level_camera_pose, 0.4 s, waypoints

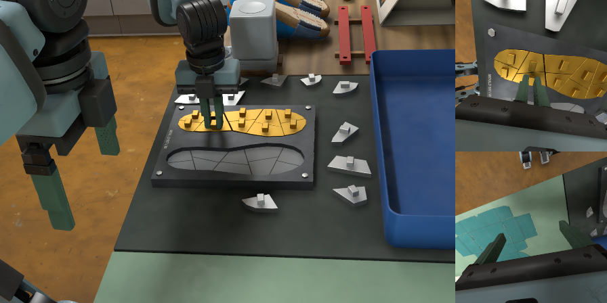R -180 395 500, 0 100 0, 23 0 97, 110. L -83 658 983, 0 100 0, 99 0 -14, 11. Base. Camera 695, -5 60 80, 100 9 0
R455599375500600500523500597110 L479665496500600500599500486011 B500500500

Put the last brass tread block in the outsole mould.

L479665496500600499599500486023
